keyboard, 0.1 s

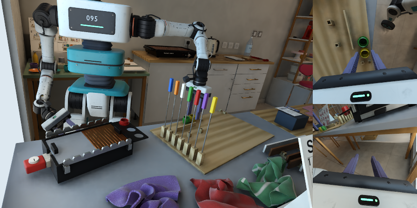R -310 565 828, 84 39 -39, -54 43 -73, 50. L 239 435 951, 1 100 0, -61 1 79, 48. Base. Camera 1241, 4 38 92, 99 -11 0

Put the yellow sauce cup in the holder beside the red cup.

L> f1
